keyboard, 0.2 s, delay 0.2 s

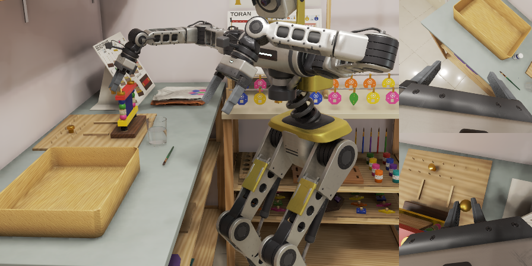R -345 463 2034, -50 85 -18, -35 0 94, 26. L 29 355 1335, -54 81 -24, -40 0 92, 110. Base. Camera 591, -1 31 95, 100 4 0

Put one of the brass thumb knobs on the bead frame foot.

R> d14 r30 s23 e3 x10
